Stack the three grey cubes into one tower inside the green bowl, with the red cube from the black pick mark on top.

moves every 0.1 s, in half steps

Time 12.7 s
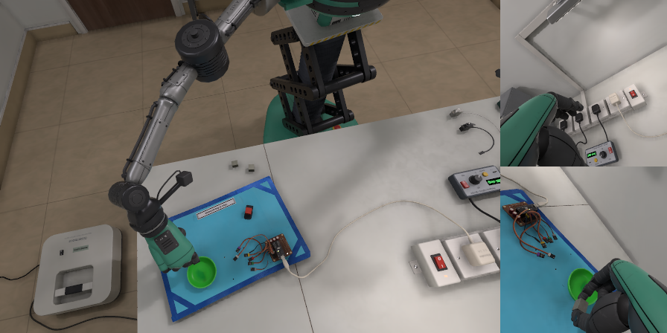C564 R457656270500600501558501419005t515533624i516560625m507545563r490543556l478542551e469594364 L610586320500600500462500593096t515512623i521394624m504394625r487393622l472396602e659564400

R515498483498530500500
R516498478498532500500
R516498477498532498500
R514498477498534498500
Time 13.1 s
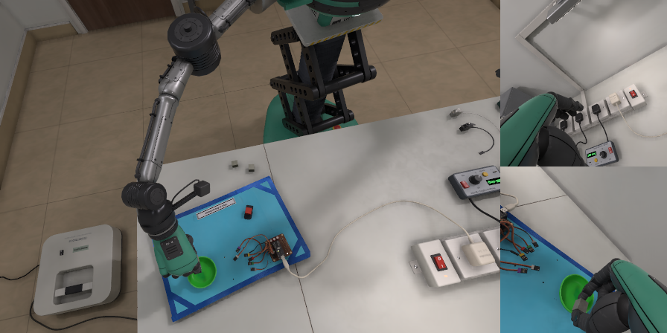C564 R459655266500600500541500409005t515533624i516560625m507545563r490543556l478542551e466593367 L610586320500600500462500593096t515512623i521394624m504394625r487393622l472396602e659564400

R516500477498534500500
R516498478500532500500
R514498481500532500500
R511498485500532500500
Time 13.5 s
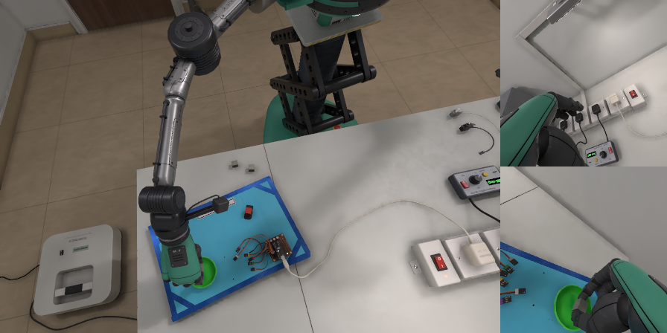C564 R463655260500600500513500401004t515533624i516560625m507545563r490543556l478542551e466592366 L610586320500600500462500593096t515512623i521394624m504394625r487393622l472396602e659564400

R507500489500530500500
R503498494498520500500
hold
R500500500
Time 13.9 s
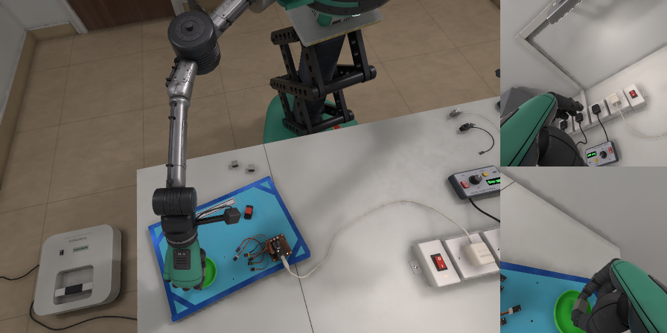C564 R464655259500600500498500400004t515533624i516560625m507545563r490543556l478542551e466591366 L610586320500600500462500593096t515512623i521394624m504394625r487393622l472396602e659564400

hold
R500502500
R496512504
R495524507
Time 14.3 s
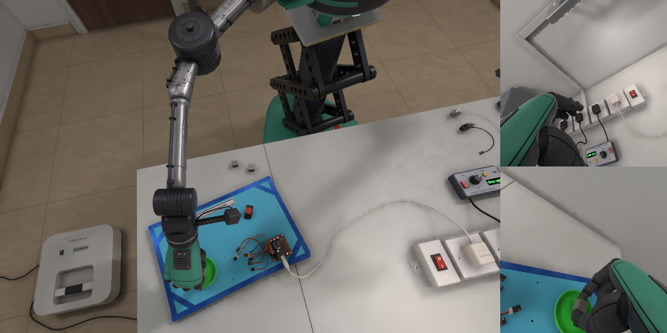C564 R463657259500600500498500400004t515533624i516560625m507545563r490543556l478542551e466592366 L610586320500600500462500593096t515512623i521394624m504394625r487393622l472396602e659564400

R497526506
R498522502
R500518502
R500512500
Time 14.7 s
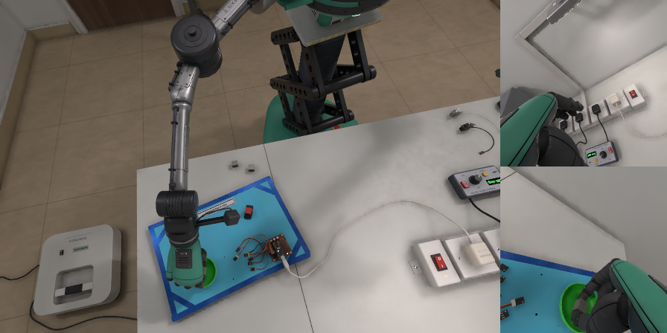C564 R463662260500600500498500400005t515533624i516560625m507545563r490543556l478542551e467593366 L610586320500600500462500593096t515512623i521394624m504394625r487393622l472396602e659564400

hold
hold
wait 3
R500498502
hold
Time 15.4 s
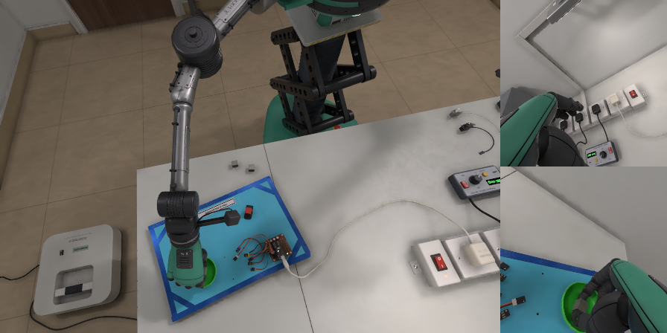C564 R463663260500600500498500400005t515533624i516560625m507545563r490543556l478542551e467594365 L610586320500600500462500593096t515512623i521394624m504394625r487393622l472396602e659564400

hold
hold
R500500500502500500500
R500502500
hold
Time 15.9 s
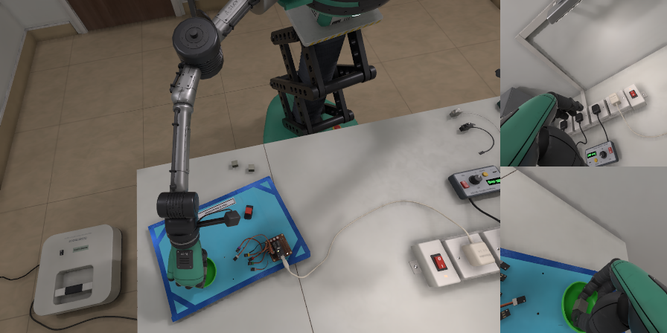C564 R463663260500600501498501400004t515533624i516560625m507545563r490543556l478542551e468594365 L610586320500600500462500593096t515512623i521394624m504394625r487393622l472396602e659564400

hold
Rt502510497i502491497
Rt500504499i500497499
Rt500499500i500501500
Rt500498500
Rt500498500i500501500
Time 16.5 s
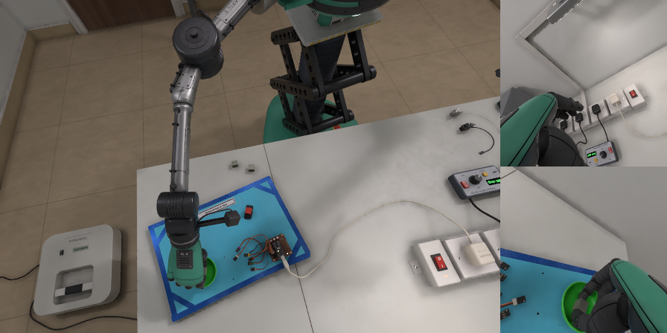C564 R463663260500600501498501400007t515532624i515562625m507545563r490543556l478542551e468594365 L610586320500600500462500593096t515512623i521394624m504394625r487393622l472396602e659564400

Rt500497500i500502500
Rt500494500i500505500m500500502r500499501l500499501
Rt500493500i500506500m500500504r500499502
Rt500492501i499506500m500499504r500498506l501498505
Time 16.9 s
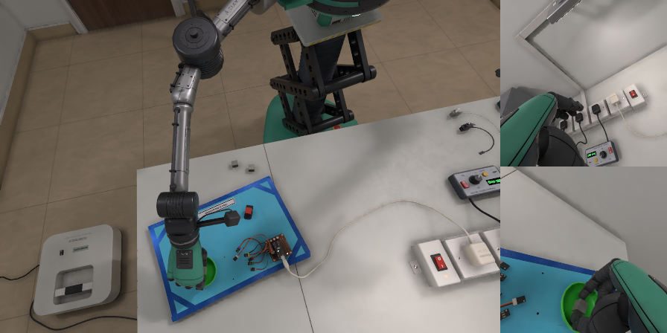C564 R463663260500600501498501400012t515528624i516566625m507545565r490542557l478541552e468594365 L610586320500600500462500593096t515512623i521394624m504394625r487393622l472396602e659564400

Rt500494501m500500506r500499504l501499503
R500498502t500494501m500500506l501499506
R500482502m500501504r500498503
R500464502t500497500m500499504r500499505l500499504
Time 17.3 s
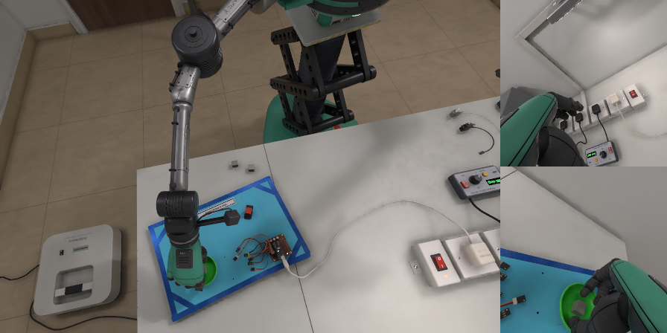C564 R463661260500600501498501400019t515523625i515570625m507544572r490540562l479539558e467593366 L610586320500600500462500593096t515512623i521394624m504394625r487393622l472396602e659564400

R506448518t500506499i500497500
R510446541t501512498i501492499m500499499r500501500l500500499
R514466571500498498500t500501500i501500500m499500501r500500501l501500500
R520488595500494498500t500503499i500496499m499500500r499500500
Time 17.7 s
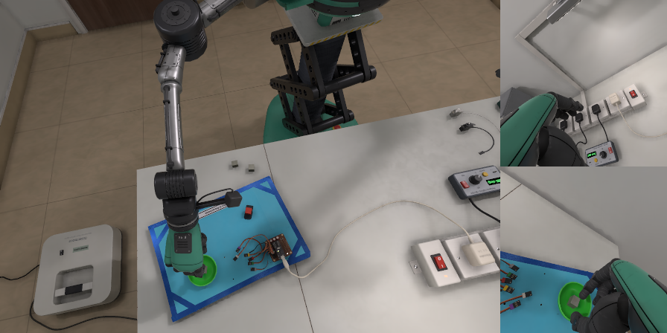C564 R465652269500600500498500400010t515530623i516566625m506543573r490540565l479539559e457587375 L610586320500600500462500593096t515512623i521394624m504394625r487393622l472396602e659564400

R523500604500494498500t499495501i499502501m500500502r500500501l500500501
R525502606502494498500t500497501
R525502606502494498500
R523504606502494498500e473466579
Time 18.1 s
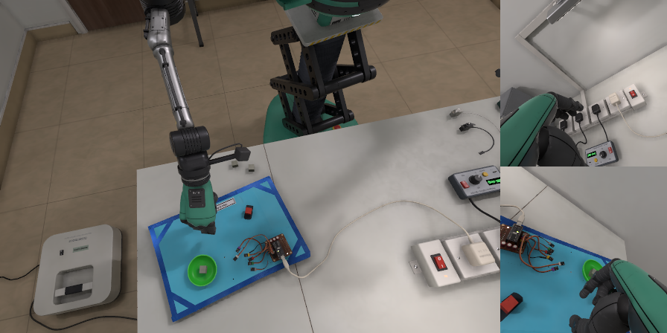C564 R469652291500600499502499400015t515525624i515568626m507543574r490540566l479539560e447578393 L610586320500600500462500593096t515512623i521394624m504394625r487393622l472396602e659564400

R523504604502494498500e479472578
R523502604502494498500
R521504607502492500500
R521504605502492500500
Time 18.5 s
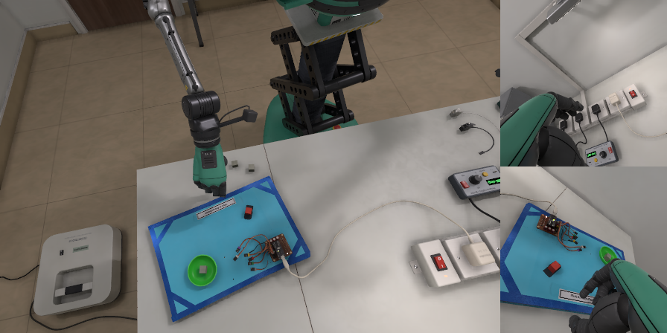C564 R474653314500600499507499400015t515525625i515568626m507543574r490540566l479539560e444571410 L610586320500600500462500593096t515512623i521394624m504394625r487393622l472396602e659563400

R521508599
R520512589502494498500
R516514571502494498500
R511514551502494500500
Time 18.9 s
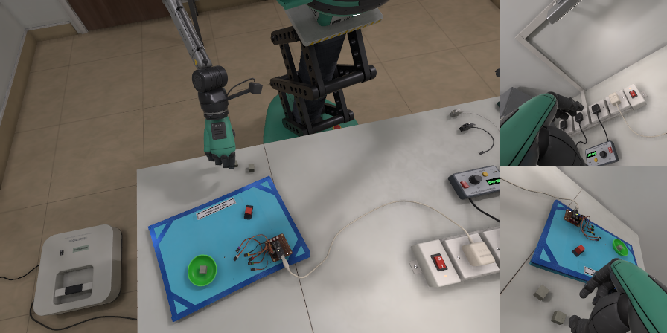C564 R478656333500600499510499401015t515525625i515568626m507543574r490540566l479539560e444565424 L610586320500600500462500593096t515512623i521394624m504394625r487393622l472396602e659564400

R506510528
hold
hold
hold
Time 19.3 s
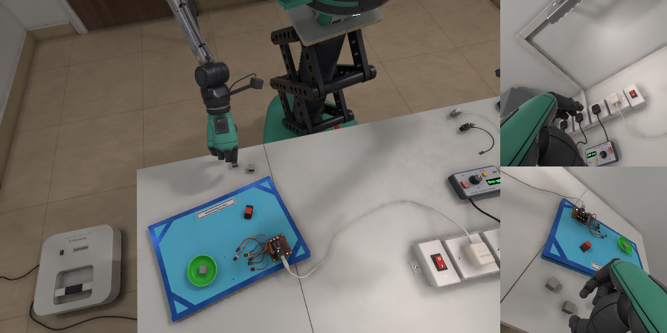C564 R479657336500600500512500401015t515525625i515568626m507543574r490540566l479539560e445564426 L610586320500600500462500593096t515512623i521394624m504394625r487393622l472396602e659563400

hold
R502514496500496500500
R505530493500494500500
R504538496500494500500
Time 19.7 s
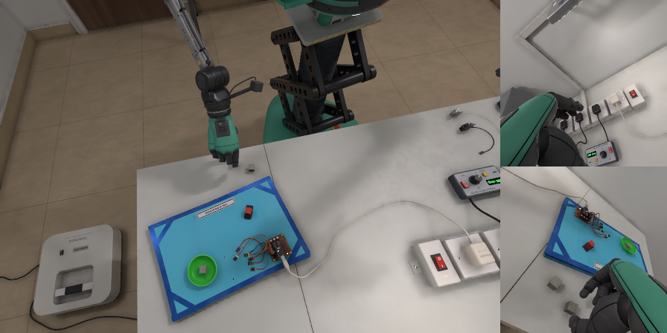C564 R479660335500600500514500401015t515525625i515568626m507543574r490540566l479539560e444566423 L610586320500600500462500593096t515512623i521394624m504394625r487393622l472396602e659563400

R502536498500494500500
R500528500500496500500e497518490
R500520502500498500500e498514496
Re500508498
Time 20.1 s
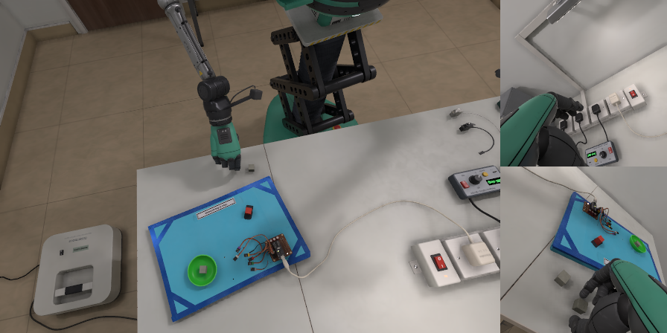C564 R480667335500600500518500402015t515525625i515568626m507543574r490540566l479539560e444570420 L610586320500600500462500593096t515512623i521394624m504394625r487393622l472396602e659564400

R500502500
hold
hold
R498496500t500504500i500496500
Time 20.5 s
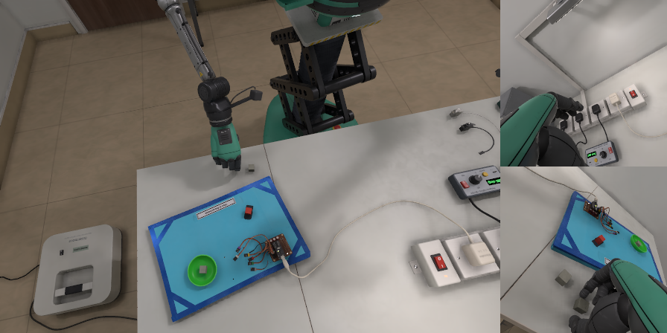C564 R480667335500600500518500402015t515525625i515568626m507543574r490540566l479539560e444570420 L610586320500600500462500593096t515512623i521394624m504394625r487393622l472396602e659564400

R496492500t500506500i501494500
R496494500t500506500i501493500
Rt500505500i501493500
Rt500505500i501494500
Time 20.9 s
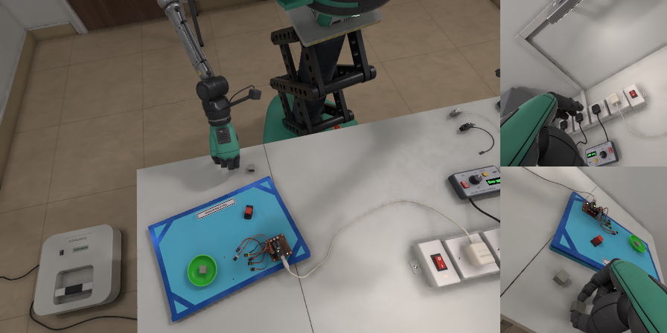C564 R479666335500600500518500402005t515532625i516560626m507543575r490540566l479539560e444569421 L610586320500600500462500593096t515512623i521394624m504394625r487393622l472396602e659564400

Rt500505500i500495500
Rt500505498i500494498m500500499
R500498500t501510496i502489495m500500497r500500498l501501498
R499482494t502515495i503485494r500500497
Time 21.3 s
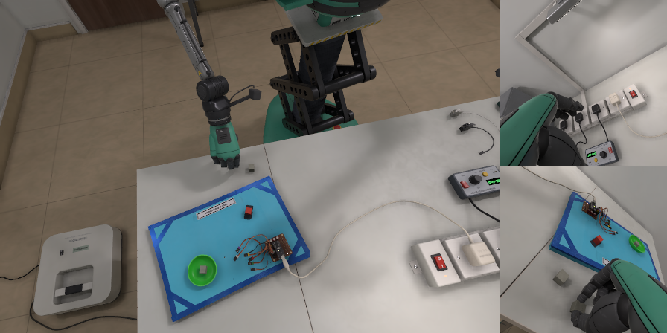C564 R479666335500600500517500402003t515532624i516558625m507543573r490540565l479539558e444569421 L610586320500600500462500593096t515512623i521394624m504394625r487393622l472396602e659564400

R499460488m500500497l501500497
R496442480500502500500m500500497r500500497l500500498
R491434469500506500500m500500497r500500497l500500498e504480504
R487446441500506500500m500500497r500500497l500500498
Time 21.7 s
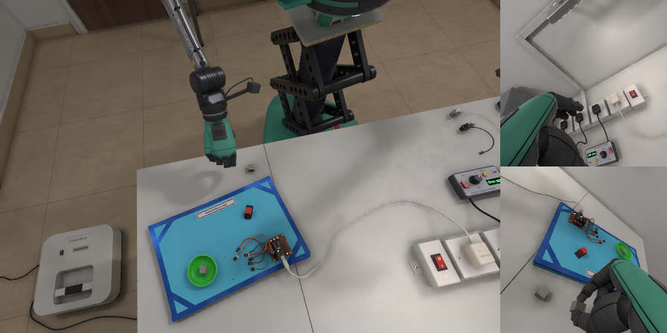C564 R478653329500600500515500401003t515533624i516559626m507543569r491540561l479540556e445564421 L610586320500600500462500593096t515512623i521394624m504394625r487393622l472396602e659564400

R480468413500506500500
R479488399500506500500m500500497r500500497l500501498
R477498396500508500500
R477500396498508500500m500500497r499501498l500501498
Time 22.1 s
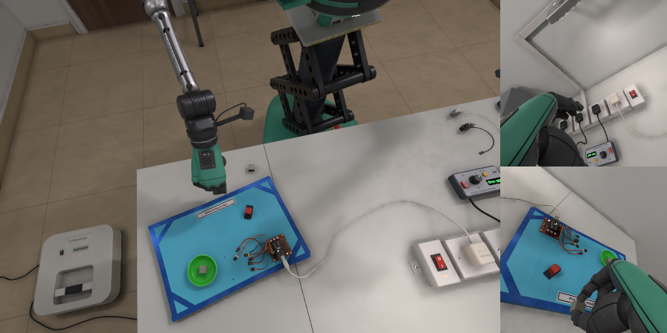C564 R473651307501600501510501401003t515533624i517559626m507544566r491540558l479541553e444569407 L610586320500600500462500593096t515512623i521394624m504394625r487393622l472396602e659564400

R477500396498506502500
R475502396498506502500
R475504396498508502500m500501498r500501499l500501498
R475504396498508502500
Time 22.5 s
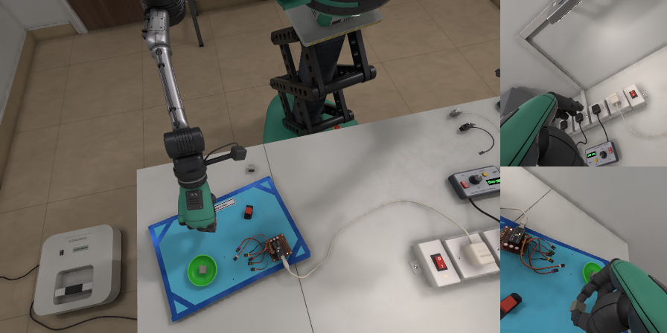C564 R468651285501600501506501400003t515533624i517559626m507544563r490541557l478541551e448579390 L610586320500600500462500593096t515512623i521394624m504394625r487393622l472396602e659564400

R475502398498508502500
R477504404498508502500r500502499
R478506414496508502500
R482508429496508502500e553524437
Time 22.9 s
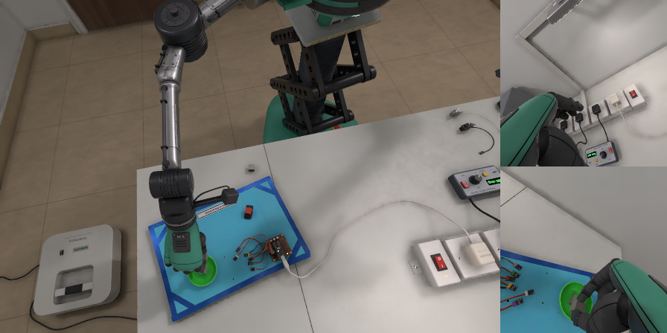C564 R464652267502600501501501400003t515533624i517559626m507545563r490543556l478542551e459589373 L610586320500600500462500593096t515512623i521394624m504394625r487393622l472396602e659564400

R485508447498506504500
R491504471498504504500
hold
hold
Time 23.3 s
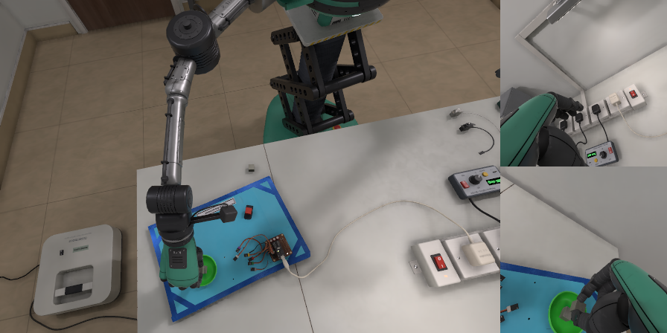C564 R463653259501600501498501400003t515533624i517559626m507545563r490543556l478542551e466591366 L610586320500600500462500593096t515512623i521394624m504394625r487393622l472396602e659564400

hold
hold
R498510502500502500500
R498520504500504500500
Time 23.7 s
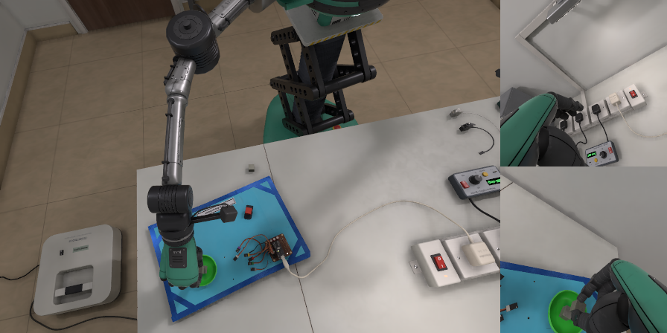C564 R462654260500600501497501400003t515533624i517559626m507545563r490543556l478542551e465591367 L610586320500600500462500593096t515512623i521394624m504394625r487393622l472396602e659564400

R498524504500504500500
R500520502498504500500
R500514500
R500510502
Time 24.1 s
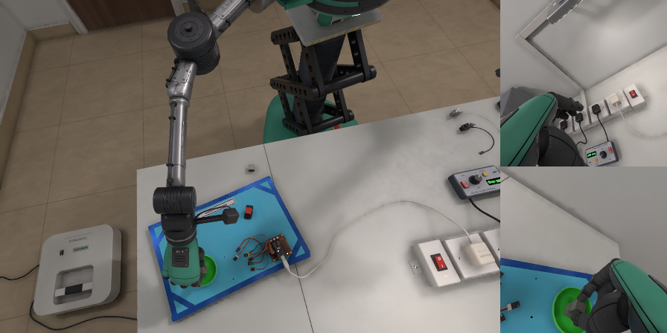C564 R462657260500600500495500400003t515533624i517559626m507545563r490543556l478542551e465592367 L610586320500600500462500593096t515512623i521394624m504394625r487393622l472396602e659564400

R500510502
hold
hold
R500504500
R500498502
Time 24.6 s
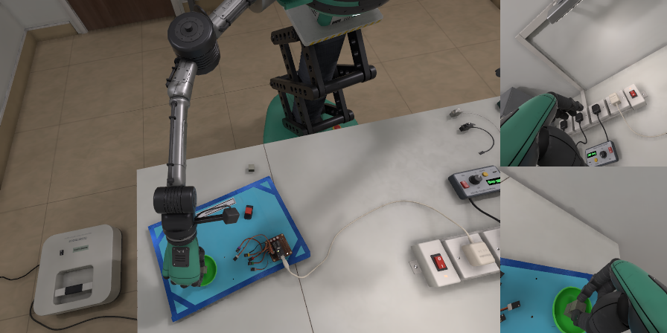C564 R462657260500600499495500400003t515533624i517559626m507545563r490543556l478542551e466592367 L610586321500600500462500593096t515512623i521394624m504394625r487393622l472396602e659564400

R502498504
R504500504
R502500504
R500502502
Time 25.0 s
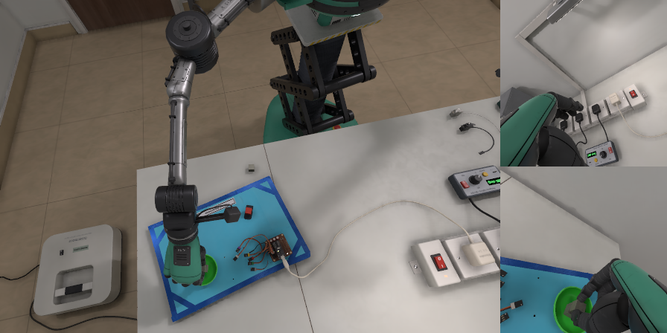C564 R463657261500600500495500400003t515533624i517559626m507545563r490543556l478542551e465592367 L610586320500600500462500593096t515512623i521394624m504394625r487393622l472396602e659564400

hold
R500502500t503514495
hold
hold
R500494500
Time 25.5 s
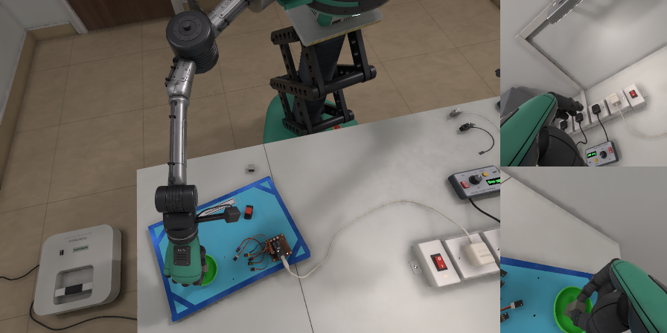C564 R463657261500600500495500400003t516533624i517559626m507545563r490543556l478542551e465592367 L610586320500600500462500593096t515512623i521394624m504394625r487393622l472396602e659564400

R500488502
R502490502
R504496504
R502500504
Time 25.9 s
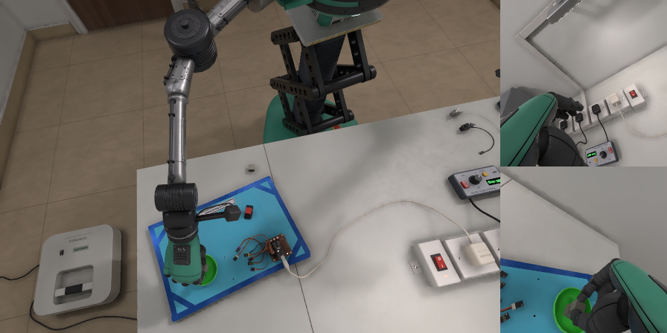C564 R463656261500600500495500400003t517533624i517559626m507545563r490543556l478542551e464591368 L610586320500600500462500593096t515512623i521394624m504394625r487393622l472396602e659564400

R500504502
R500508502
R502508500
hold
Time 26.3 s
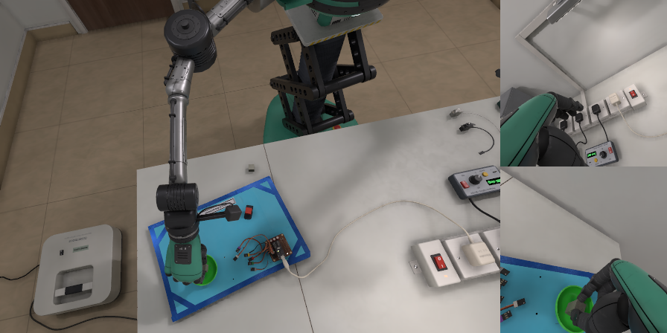C564 R463657261500600500495500400003t517533624i517559626m507545563r490543556l478542551e464592368 L610586320500600500462500593096t515512623i521394624m504394625r487393622l472396602e659564400

hold
hold
hold
Rt501510497i501489496
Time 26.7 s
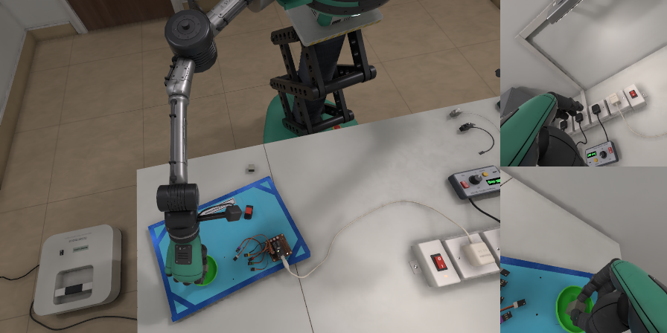C564 R463657261500600500495500400003t517533624i517559626m507545563r490543556l478542551e464592368 L610586320500600500462500593096t515512623i521394624m504394625r487393622l472396602e659564400

Rt500503499i500496499
Rt500499500i500501500
Rt500499500
Rt500499500i500502500
Rt500498500i500502500
